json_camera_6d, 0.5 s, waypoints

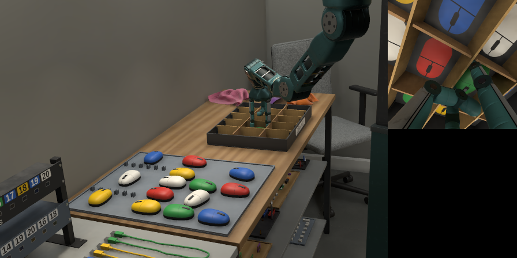R 278 -32 2041, 7 95 30, -42 30 -86, 55, tips 0 30 106, 33 19 164, -34 20 164. Base. Camera 701, -7 -94 -32
{"arm": {"position": [0.278, -0.032, 2.041], "rotation": [0.906, 0.069, -0.418, -0.418, 0.299, -0.858], "gripper": 0.055, "thumb": [0.000, 0.030, 0.106], "index": [0.033, 0.019, 0.164], "middle": [-0.034, 0.020, 0.164]}, "base": [0.000, 0.000, 0.000]}

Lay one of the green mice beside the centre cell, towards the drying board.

{"arm": {"position": [0.274, -0.031, 2.037], "rotation": [0.929, 0.049, -0.368, -0.365, 0.302, -0.881], "gripper": 0.055, "thumb": [0.000, 0.030, 0.106], "index": [0.034, 0.020, 0.164], "middle": [-0.035, 0.019, 0.164]}, "base": [0.000, 0.000, -0.001]}
